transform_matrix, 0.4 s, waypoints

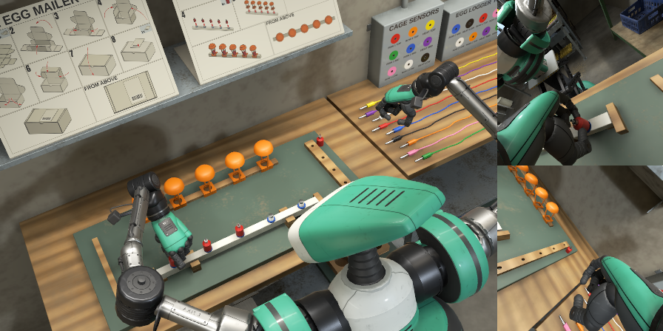R 531 -397 183, 1 1 -100, 90 43 1, 10, tips 17 30 106, 18 65 108, 6 44 74, -10 40 66, -21 39 60. L 503 300 65, 0 0 -100, 99 17 0, 8, tips 19 -30 106, 18 -62 108, 7 -45 62, -10 -43 56, -22 -42 51. Base. Camera -423 447 1306, 65 -27 -71, -46 -88 -9
right matrix: -0.428 0.904 0.006 0.531 0.904 0.428 0.012 -0.397 0.008 0.011 -1.000 0.183; gripper: 0.010; thumb: 0.017 0.030 0.106; index: 0.018 0.065 0.108; middle: 0.006 0.044 0.074; ring: -0.010 0.040 0.066; little: -0.021 0.039 0.060
left matrix: -0.168 0.986 0.001 0.503 0.986 0.168 -0.001 0.300 -0.001 0.000 -1.000 0.065; gripper: 0.008; thumb: 0.019 -0.030 0.106; index: 0.018 -0.062 0.108; middle: 0.007 -0.045 0.062; ring: -0.010 -0.043 0.056; little: -0.022 -0.042 0.051
base: 0.000 0.000 0.000

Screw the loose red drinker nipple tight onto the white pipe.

right matrix: -0.428 0.904 0.006 0.531 0.904 0.428 0.012 -0.396 0.008 0.010 -1.000 0.183; index: 0.018 0.064 0.108; ring: -0.010 0.040 0.065
left matrix: -0.164 0.986 0.002 0.503 0.986 0.164 0.000 0.300 0.000 0.002 -1.000 0.065; gripper: 0.007; little: -0.021 -0.042 0.051
